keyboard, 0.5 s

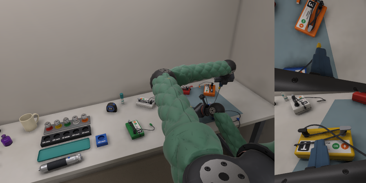R 260 801 983, -63 44 64, 71 -1 71, 0. L 507 700 1104, 12 86 49, 99 -5 -16, 0. Camera 845, -4 54 84, 100 8 0

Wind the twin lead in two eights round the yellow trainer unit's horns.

L> a47 r6 w98 j1
